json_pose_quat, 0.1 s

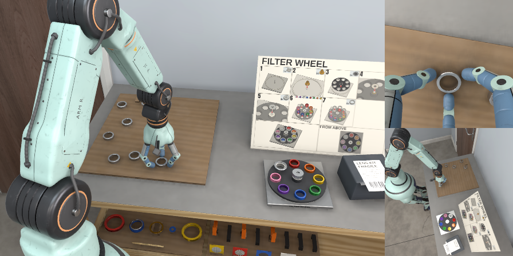R 349 -159 23, -1 0 -100, 45 89 0, 44, tips 0 -30 146, 27 15 146, -26 15 146. Base. Camera -483 -313 829, 78 5 -63, 5 -100 -2
{"arm": {"position": [0.349, -0.159, 0.023], "rotation": [0.003, -0.231, -0.973, -0.001], "gripper": 0.044, "thumb": [0.000, -0.030, 0.146], "index": [0.027, 0.015, 0.146], "middle": [-0.026, 0.015, 0.146]}, "base": [0.000, 0.000, 0.000]}

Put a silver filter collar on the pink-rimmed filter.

{"arm": {"position": [0.349, -0.159, 0.022], "rotation": [0.004, -0.232, -0.973, -0.001], "gripper": 0.037, "thumb": [0.000, -0.026, 0.147], "index": [0.023, 0.013, 0.147], "middle": [-0.023, 0.013, 0.147]}}
